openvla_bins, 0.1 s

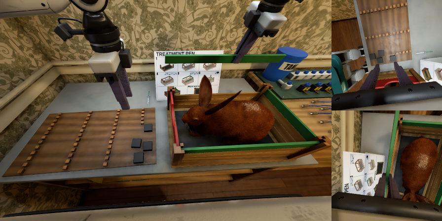R 303 -222 474, -3 50 87, 5 87 -49, 9. L -134 -37 380, -1 64 76, -6 -76 64, 51. Base. Head -3 50. Camera 1340, 0 -64 -76

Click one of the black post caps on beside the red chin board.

134 140 143 128 128 128 0 134 147 139 128 127 128 102 128 128 128 128 128
